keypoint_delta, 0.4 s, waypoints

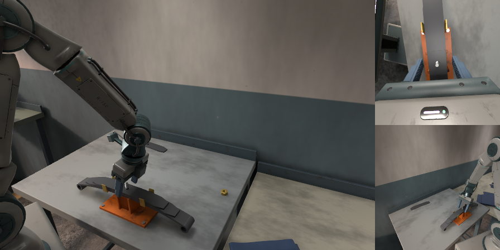R -208 481 619, -29 94 16, 47 0 88, 64. Base. Camera 575, -1 41 91, 100 3 0

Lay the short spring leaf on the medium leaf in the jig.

R500468516499500502501499501 B500500500
